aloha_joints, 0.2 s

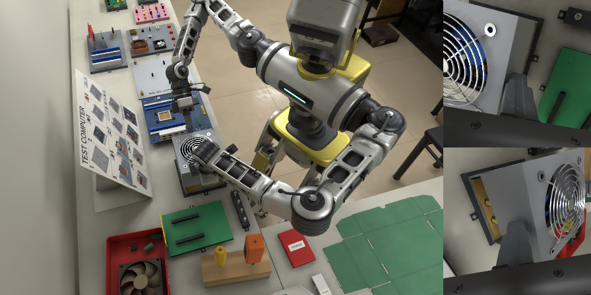R joints 72 106 -100 135 -64 35 -152, 285 -262 124, 30 64 -71, 31 64 71, 0. L joints 89 8 -98 92 99 -66 56, 364 -102 126, -15 -29 -94, 41 85 -33, 0. Torso joints 420. Base. Camera 695 347 996, -41 -45 -80, -74 68 -1
[1.545, 0.132, -1.705, 1.605, 1.731, -1.155, 0.977, 0.00, 1.255, 1.859, -1.752, 2.349, -1.117, 0.609, -2.650, 0.00, 0.420, 0.000, 0.000, 0.000]

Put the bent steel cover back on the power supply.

[1.515, 0.121, -1.751, 1.589, 1.714, -1.097, 0.962, 0.00, 1.244, 1.809, -1.839, 2.313, -1.125, 0.528, -2.706, 0.00, 0.420, 0.000, 0.000, 0.000]
